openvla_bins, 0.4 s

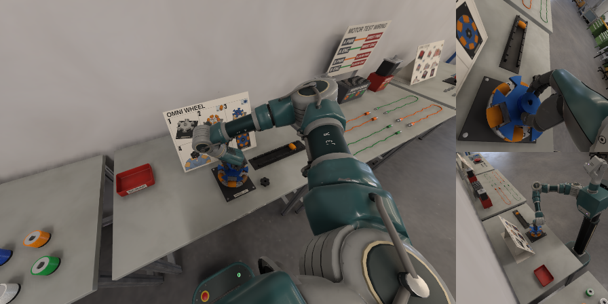R 21 62 656, 0 65 76, 99 -12 11, 36, tips 15 22 124, 24 73 126, 7 72 125, -10 41 58, -21 41 52. Base. Head -26 49. Camera 648, 0 -65 -76

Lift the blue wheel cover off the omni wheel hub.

89 145 93 128 138 138 54 129 131 127 128 126 127 127 126 127 127 129 126 128 129 127 128 128 128 128 128
